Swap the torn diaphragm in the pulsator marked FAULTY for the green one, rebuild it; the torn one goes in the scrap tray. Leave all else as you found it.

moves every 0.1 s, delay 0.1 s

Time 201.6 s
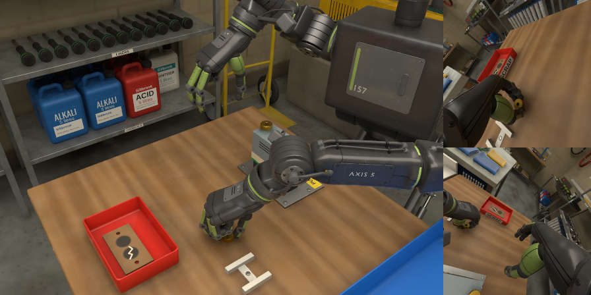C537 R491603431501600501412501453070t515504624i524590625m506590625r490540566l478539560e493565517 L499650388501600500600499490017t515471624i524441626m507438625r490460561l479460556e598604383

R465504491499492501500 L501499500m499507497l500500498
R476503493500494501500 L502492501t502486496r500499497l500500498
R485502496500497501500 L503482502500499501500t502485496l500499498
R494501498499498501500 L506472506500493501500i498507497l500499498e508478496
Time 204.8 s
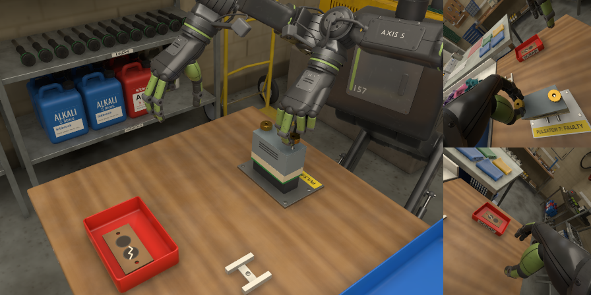C537 R475605427500600500418500443070t515504624i524590625m506590625r490540566l478539560e491568517 L533618422501600500568500573016t515471624i525442625m506438625r490457556l478458551e607565389

L501505500
L501504500
L501504500
L501504500500502500500
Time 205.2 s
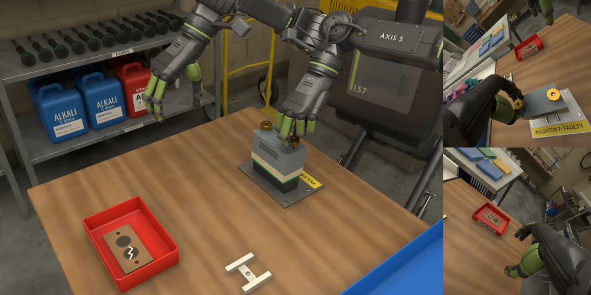C537 R476605427500600500418500443070t515504624i524590625m506590625r490540566l478539560e491568517 L533620422501600500568500573016t515471624i525442625m506438625r490457556l478458551e606566388

L501502501500514500500
L501500501500527500500
L501500501501537500500
L501500501501540501500e523520479
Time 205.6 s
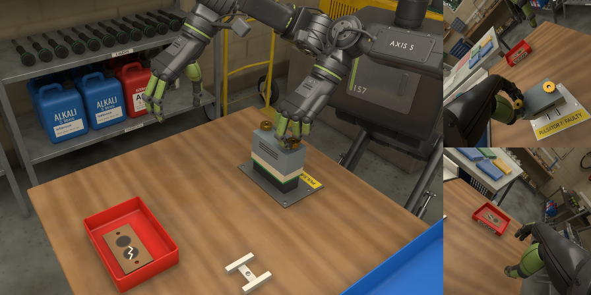C537 R476605427500600500418500443070t515504624i524590625m506590625r490540566l478539560e491568517 L533621422502600500589498545016t516471624i525442625m506439625r490457556l478458551e612571382

L500500501500526502500
L500500500500509501500
hold
L500500500500500500500
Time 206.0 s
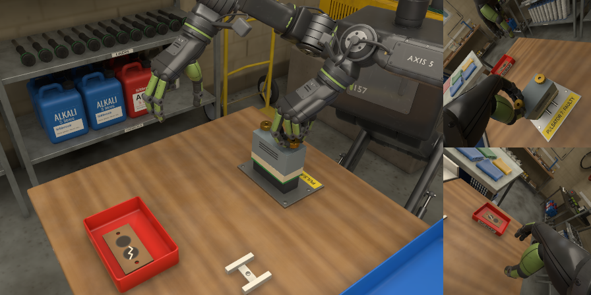C537 R476605427500600500418500443070t515504624i524590625m506590625r490540566l478539560e491568517 L533621423501600500598499522016t517472624i524442625m506439625r490457556l478458551e616574378

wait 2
L501500500t500491498i499504499m500503499
L501500499t500499500i500500501m500501500
Lt500502500i500498500m500498500
Lt500504500i500496500m500496500
L501501500t499509500i500486499m500489500r500501502l500501501
Lt498515499i499481499m500485500r500504504l501502505
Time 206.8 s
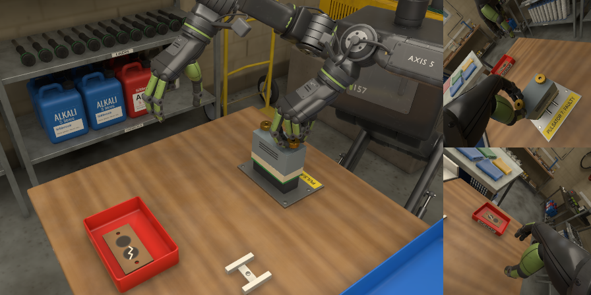C537 R475605427500600500418500443070t515504624i524590625m506590625r490540566l478539560e491568517 L533620422501600500597499522026t517477625i525436626m506434625r490457556l478458551e616574378

L499501502t498509500i499486500r500501505l500501503
L496501504t499503500m500494500r500501503l501502506
L494500505r499499505
L494500504t500498500
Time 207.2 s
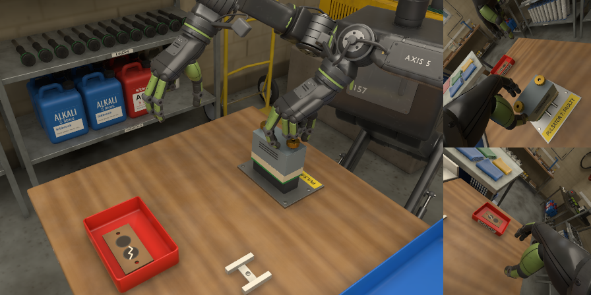C537 R475605427500600500418500443070t515504624i524590625m506590625r490540566l478539560e491568517 L531620423501600500597499523047t515485625i524422626m506423625r490459561l479461557e614574379

L496500498l500500502
L497501490r500500502
L498501485500497500500
L497501483500494500500
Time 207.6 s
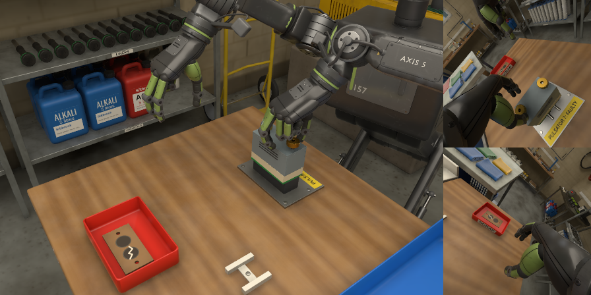C537 R476605427500600500418500443070t515504624i524590625m506590625r490540566l478539560e491568517 L530620421501600500597499524050t518488625i524422626m506423625r490459565l478461559e614575379

L493501484500493500500t496495500r500501501
L488501488500493500500t496491499
L486501495499493500500t498488499
L486501503499493500500t502488499
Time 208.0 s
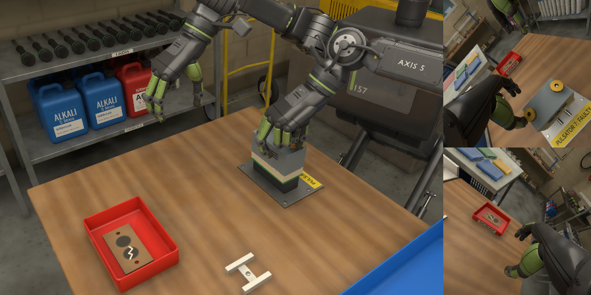C537 R476605427500600500418500443070t515504624i524590625m506590625r490540566l478539560e491568517 L525621415501600500594498534050t510487624i524422626m506423625r490460566l478461559e612575380

L490500510500493501500t504491500
L495500513500492501500t505494500
L502501513499492500500t504499501e492490510
L508500512500493500500t502504501
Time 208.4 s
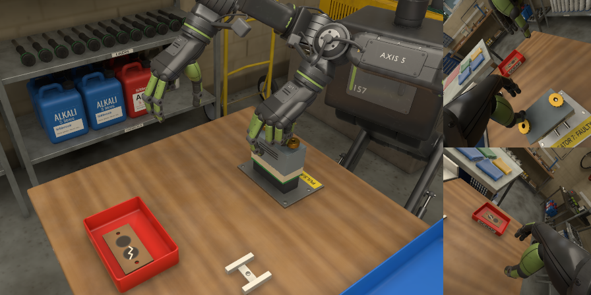C537 R475605427500600500418500443070t515504624i524590625m506590625r490540566l478539560e491568517 L523621420501600500590499544040t515478624i524422626m506423625r490460566l478461559e607572384

L513500507500493500500t501505501
L516501502500493500500t499507500
L517501495500493500500t497508500
L515501490500494500500t495509500
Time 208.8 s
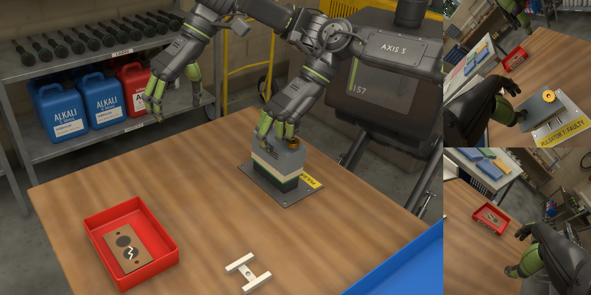C537 R475605427500600500418500443070t515504624i524590625m506590625r490540566l478539560e491568517 L528620421500600500585500553044t520481624i524422626m506423625r490460566l478461559e608570384

L510501485500496499500
L503501483t493502500
L496501484t494498500
L490501488t495495500
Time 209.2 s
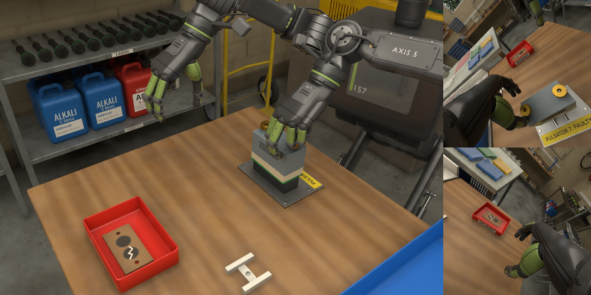C537 R476605427500600500418500443070t515504624i524590625m506590625r490540566l478539560e491568517 L530621416501600501582499557055t513492624i524422626m506423625r490460566l478461559e611571382

L486501494t498492500
L485501501t501490500
L487500508t505490500
L491500513t508491500e488495509
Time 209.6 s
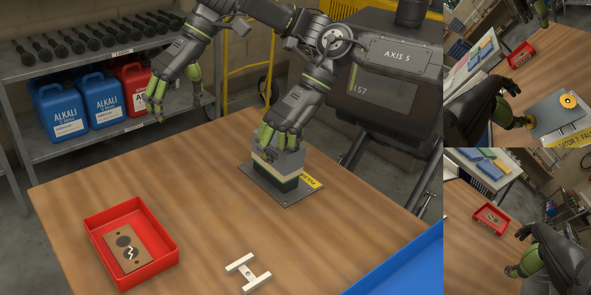C537 R476605427500600500418500443070t515504624i524590625m506590625r490540566l478539560e491568517 L524621415502600500582499557045t506483624i524422626m506423625r490460566l478461559e607572384

L497501516t510496500
L504501517t509501501
L510501513t507505501
L514500506t504506501
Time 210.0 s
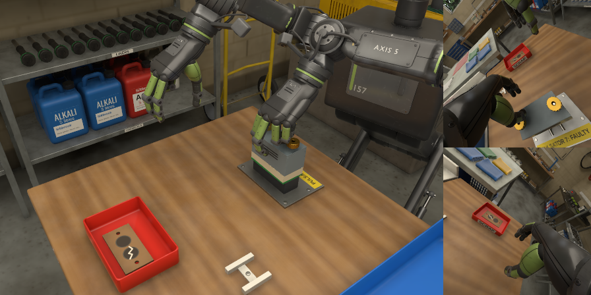C537 R475605427500600500418500443070t515504624i524590625m506590625r490540566l478539560e491568517 L525621421501600500583499556040t518478624i524422626m506423625r490460566l478461559e605570386

R501500500 L515500499t501506500
L514500494t497505500
L510501489t494505500
L506501484t492504500
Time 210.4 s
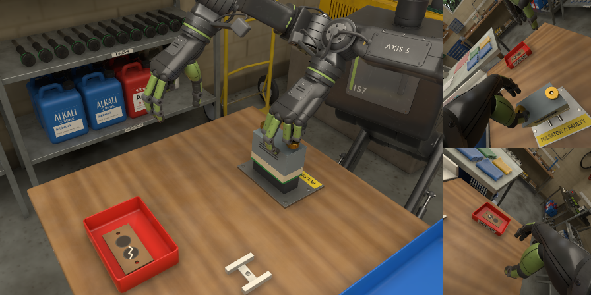C537 R475605427500600500418500443070t515504624i524590625m506590625r490540566l478539560e491568517 L530621420501600501583499556048t522486624i524422626m506423625r490460566l478461559e610570383

L499501483t491500500
L492501485t492495500
L487501491t495492500
L484501498t499490500
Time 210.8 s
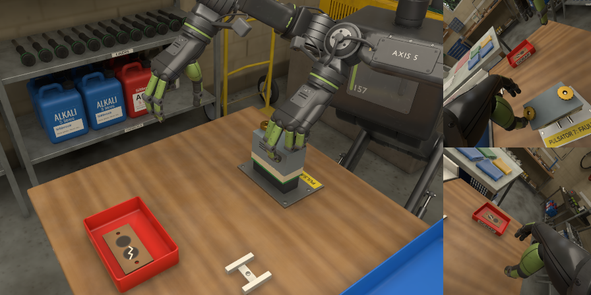C537 R476605427500600500418500443070t515504624i524590625m506590625r490540566l478539560e491568517 L528621414501600501582498557053t510490624i524422626m506423625r490460566l478461559e611572382

L485500506t502490500
L489500511t505491500e488496509
L495501515t508495500
L501501517t509500501
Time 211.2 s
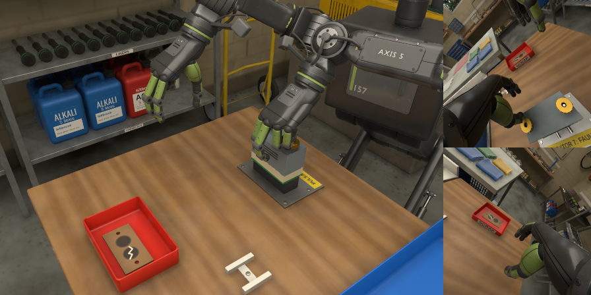C537 R475605427500600500418500443070t515504624i524590625m506590625r490540566l478539560e491568517 L523621417501600501583499556039t510476623i524422626m506423625r490460566l478461559e606571385

L508501514t508505501
L513500509t504507501
L515500502t501508501
L515500496t499507500
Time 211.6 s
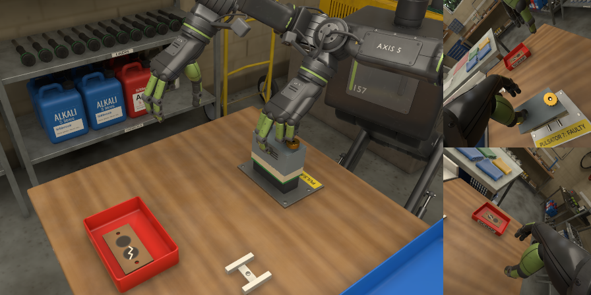C537 R475605427500600500418500443070t515504624i524590625m506590625r490540566l478539560e491568517 L527621421501600500583499556043t520480624i524422626m506423625r490460566l478461559e607570385

L512501490t496506500
L507501486t495503500
L500501484t493501500
L494501484t493497500
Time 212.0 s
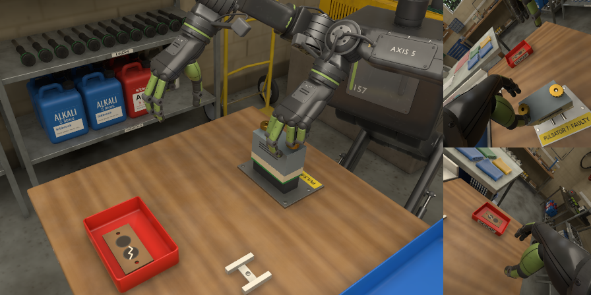C537 R475605427500600500418500443070t515504624i524590625m506590625r490540566l478539560e491568517 L530621417501600501583499556054t519492625i524422626m506423625r490460566l478461559e611571382

L489501488t494493499
L486501494t497489499
L490500498t501488499
L495500500t504490500
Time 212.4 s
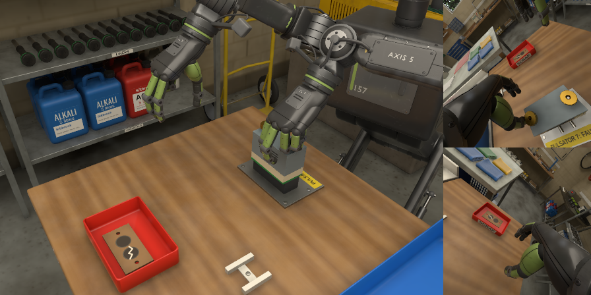C537 R475605427500600500418500443070t515504624i524590625m506590625r490540566l478539560e491568517 L526621413502600501583498556048t509485624i524422626m506423625r490460566l478461559e610572383

Lt505493500
Lt504499501
L500501501t502503501
L496501505
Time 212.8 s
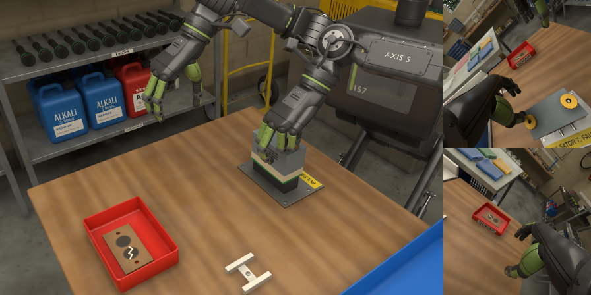C537 R475605427500600500418500443070t515504624i524590625m506590625r490540566l478539560e491568517 L525621414501600500583499556042t514480624i524422626m506423625r490460566l478461559e609572383

L493501510t502504500e491495508
L494501514t503505500
L499500516t505506501
L506500516t505508501
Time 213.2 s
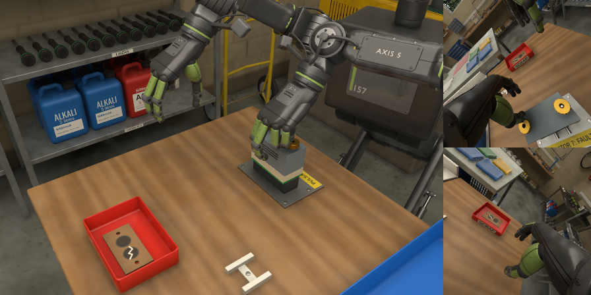C537 R475605427500600500418500443070t515504624i524590625m506590625r490540566l478539560e491568517 L523621418501600501583499556041t514479624i524422626m506423625r490460566l478461559e605571386

L512501512t503509501
L516501506
L516500499t499506500
L513500492t498503500
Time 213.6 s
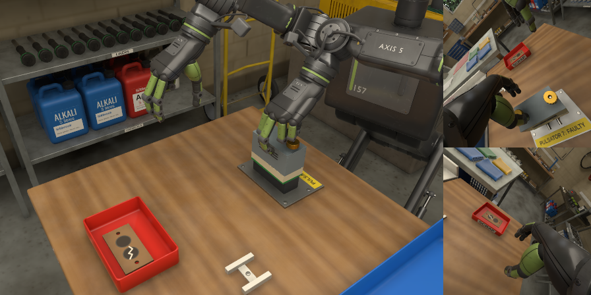C537 R475605427500600500418500443070t515504624i524590625m506590625r490540566l478539560e491568517 L529621421501600500583499556050t518488625i524422626m506423625r490460566l478461559e608570385

L509501488t498499500
L503501486t497496500
L497501486t497494500
L491501489t497492499
